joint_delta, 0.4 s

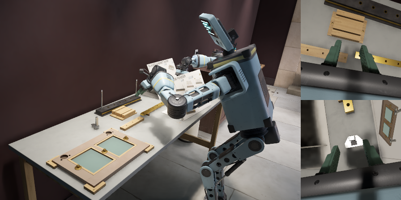R joints 105 61 -81 106 -79 69 -43, 500 -238 114, 5 45 -89, 99 -10 0, 50. L joints 82 59 -46 118 -126 82 43, 565 310 179, 60 -4 -80, -8 -100 -1, 40. Torso joints 393. Base. Camera -127 1575 707, 41 -84 -37, -88 -46 8

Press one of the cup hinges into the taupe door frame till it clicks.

R483467462487467449515500 L503500501501501502500500 T499 B500500500
